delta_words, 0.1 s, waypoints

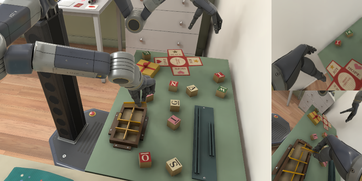R 12 539 578, 12 99 -6, 35 1 94, 0, tips 14 38 124, 23 50 126, 7 53 125, -10 42 57, -22 41 51. L 301 453 962, 0 100 0, -95 0 32, 96, tips 15 12 123, 21 -106 124, 4 -106 125, -13 -107 122, -28 -104 102. Base. Camera 626, 0 65 76, 100 1 0

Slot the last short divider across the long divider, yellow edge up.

R left 14 down 28 away 1 ccw 7 tipright 1t502508498i500501499m500496498r500500500l500500500 L down 1 B500500500
